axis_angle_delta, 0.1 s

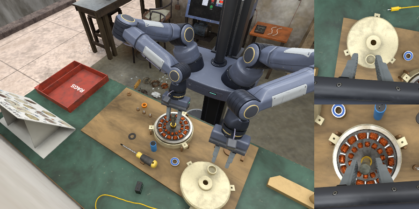R 461 -9 967, 29 4 -96, 14 -99 0, 36. L 573 246 1036, 35 3 -94, 9 -100 0, 34. Base. Camera 916 270 1673, -52 -41 -75, -56 83 -7

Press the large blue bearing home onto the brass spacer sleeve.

right position: 0.2 -0.5 5.0; rotation: 0.04 0.24 -0.97 0.3
left position: 0.6 -5.1 -1.6; rotation: -0.01 -0.08 -1.00 5.4; gripper: 5.3
base: 0.0 0.0 0.0
